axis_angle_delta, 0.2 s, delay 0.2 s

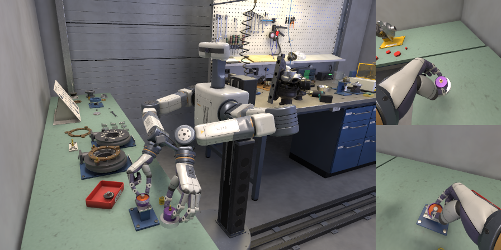R 564 327 939, 1 52 -86, 100 -2 0, 12, tips 16 26 124, 16 62 125, 7 45 66, -10 42 58, -22 41 53. L 533 552 1009, 48 4 -87, 13 -99 3, 41, tips 16 -22 125, 21 -68 126, 4 -88 125, -12 -89 122, -27 -88 109. Base. Camera 767 1129 1503, -41 -84 -35, -90 43 2

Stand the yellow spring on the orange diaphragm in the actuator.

right position: -4.0 -3.6 -0.1; rotation: 0.00 -0.06 1.00 1.2; gripper: 1.1; thumb: -0.1 0.2 0.0; index: -0.1 0.2 0.0; middle: -0.1 -0.1 0.7; ring: 0.0 -0.1 0.7; little: 0.1 -0.2 0.5
left position: 0.0 0.0 0.1; gripper: 2.7; thumb: 0.2 -1.6 -0.3; index: -0.1 1.6 -0.5; middle: 0.0 0.0 0.0; ring: 0.0 0.0 0.0; little: 0.0 0.0 0.0
base: 0.0 0.0 0.0
